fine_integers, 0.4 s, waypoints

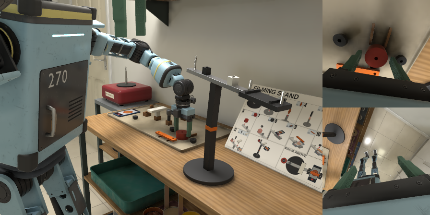R 373 -216 495, 0 0 -100, 0 -100 0, 110. L 383 447 38, 0 0 -100, 77 -63 0, 75. Base. Camera 556 -756 498, -21 94 -27, 97 22 0
37305,-21628,49491,31412,21,50,11000,38272,44655,3803,-28361,-13426,-37,7479,0,0,0

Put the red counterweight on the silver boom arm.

37304,-21628,49492,31416,4,2,11000,38276,44639,2136,-28367,-13421,-60,7479,-47,40,-3
